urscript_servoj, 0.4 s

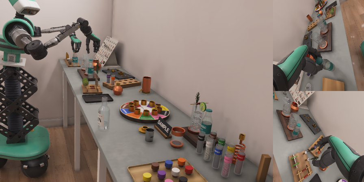R joints 57 66 -19 96 87 -87 -16, 519 -361 271, 1 0 -100, 82 58 1, 52, tips 15 13 124, 24 80 125, 6 80 125, -10 40 66, -22 39 59. L joints 58 71 -43 107 99 -69 -30, 483 253 165, 0 -1 -100, -51 86 -1, 16, tips 15 -30 124, 24 -63 126, 6 -60 125, -10 -40 59, -21 -40 54. Torso joints 237. Base. Camera 177 -2134 568, 35 89 -30, 94 -34 7
servoj([0.9958, 1.1438, -0.3368, 1.6712, 1.5136, -1.5234, -0.2818]) # right
rq_move(116) # right
set_thumb([0.015, 0.013, 0.124]) # right
set_index([0.024, 0.080, 0.125]) # right
set_middle([0.006, 0.080, 0.125]) # right
set_ring([-0.010, 0.040, 0.066]) # right
set_little([-0.022, 0.039, 0.059]) # right
servoj([1.0057, 1.2323, -0.7503, 1.8724, 1.7326, -1.2070, -0.5280]) # left
rq_move(211) # left
set_thumb([0.015, -0.030, 0.124]) # left
set_index([0.024, -0.063, 0.126]) # left
set_middle([0.006, -0.060, 0.125]) # left
set_ring([-0.010, -0.040, 0.059]) # left
set_little([-0.021, -0.040, 0.054]) # left
set_torso([0.237])
set_base([0.000, 0.000, 0.0000])

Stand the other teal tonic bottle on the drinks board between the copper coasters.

servoj([0.9927, 1.1450, -0.3359, 1.6723, 1.5144, -1.5215, -0.2821]) # right
set_index([0.024, 0.081, 0.125]) # right
set_ring([-0.010, 0.041, 0.066]) # right
set_little([-0.021, 0.039, 0.059]) # right
servoj([1.1726, 1.0618, -0.8243, 1.9844, 1.5894, -1.2787, -0.2145]) # left
rq_move(252) # left
set_thumb([0.016, -0.048, 0.117]) # left
set_index([0.022, -0.051, 0.122]) # left
set_middle([0.006, -0.052, 0.121]) # left
set_ring([-0.011, -0.042, 0.056]) # left
set_little([-0.021, -0.041, 0.051]) # left
set_base([0.000, 0.000, -0.0001])
